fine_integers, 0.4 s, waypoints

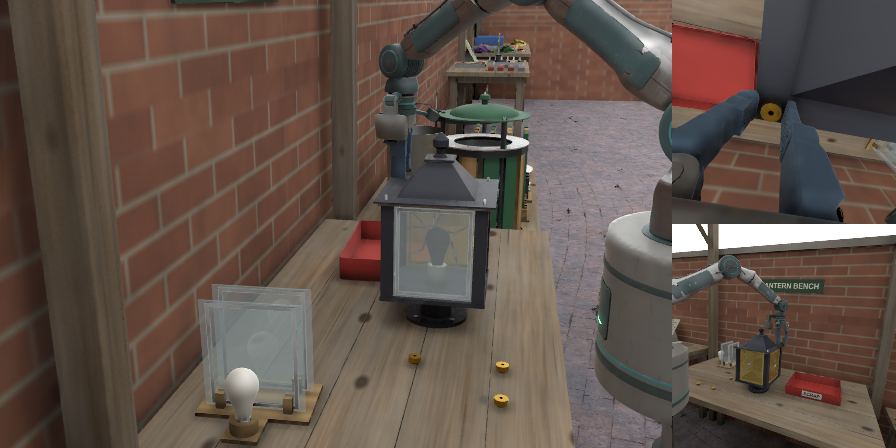R 630 -317 307, 1 0 -100, -4 100 0, 32. Base. Camera 166 1273 684, 35 -89 -29, -93 -36 -1
62970,-31672,30695,-702,31316,-31,3240,0,0,0

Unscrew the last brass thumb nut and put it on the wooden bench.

64262,-32245,30695,14114,28000,63,3240,11,-1,0
